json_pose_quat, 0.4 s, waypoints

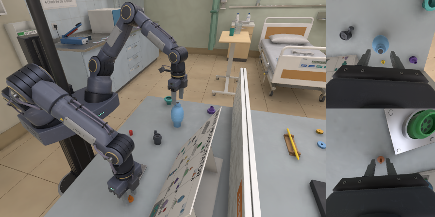R 626 -166 28, 0 -1 -100, -5 100 -1, 31. L 523 295 168, 0 0 -100, -6 100 0, 58. Base. Camera 967 -387 625, -53 66 -53, 80 60 -3
{"right": {"position": [0.626, -0.166, 0.028], "rotation": [0.001, -0.027, 1.000, -0.003], "gripper": 0.031}, "left": {"position": [0.523, 0.295, 0.168], "rotation": [0.002, 0.028, -1.000, -0.001], "gripper": 0.058}, "base": [0.000, 0.000, 0.000]}

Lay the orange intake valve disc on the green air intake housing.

{"right": {"position": [0.626, -0.166, 0.025], "rotation": [0.000, -0.027, 1.000, 0.001], "gripper": 0.008}, "left": {"position": [0.523, 0.296, 0.168]}}
